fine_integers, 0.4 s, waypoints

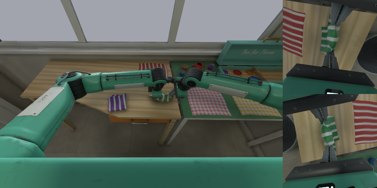R 570 -193 828, 26 27 -93, 96 3 27, 2. L 564 -89 829, 26 -4 -97, -97 -3 -26, 4. Base. Head 0 52. Camera 131 -2 1395, 61 0 -79, 0 -100 0
57024,-19290,82813,21037,22519,5926,223,56402,-8902,82880,-21289,20762,-3253,367,0,0,0,-17,9072

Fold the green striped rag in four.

54850,-19161,80940,19957,21809,7127,161,54201,-8812,81102,-20413,19980,-4590,558,-3,0,-1,-18,9072
